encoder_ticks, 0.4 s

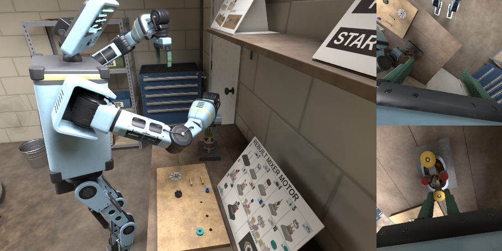R joints 65 25 -45 74 51 -106 154, 551 -240 957, 0 0 -100, 83 -56 0, 24. L joints 121 7 -73 71 -74 115 -109, 431 11 1317, 0 0 -100, 0 100 0, 110. Torso joints 512. Base. Camera -54 -992 1547, 46 74 -48, 84 -54 -2
2790,2332,1539,2885,2630,847,3805,24,3423,2123,1221,2852,1205,3357,809,110,512,0,0,2048

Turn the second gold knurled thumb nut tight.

2791,2333,1534,2883,2634,851,3818,34,3422,2122,1221,2851,1205,3357,808,110,512,0,0,2048
